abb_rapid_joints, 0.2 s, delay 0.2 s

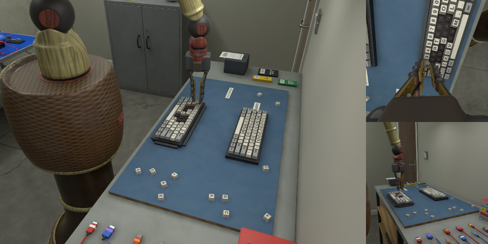R joints -17 14 42 101 0 22 108, 479 134 79, 1 0 -100, -100 2 -1, 14. Torso joints 328. Base. Camera 531 -876 657, -9 82 -57, 99 11 0
MoveAbsJ [-16.7,14.4,42.0,101.1,-0.4,21.7,107.9], vmax, fine, tool0;
g_MoveTo 13.7;
Set_torso [328.2];
Set_base [0.0,0.0,0.0];

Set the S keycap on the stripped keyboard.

MoveAbsJ [-17.0,12.0,44.1,105.2,-0.2,18.6,120.4], vmax, fine, tool0;
g_MoveTo 9.1;
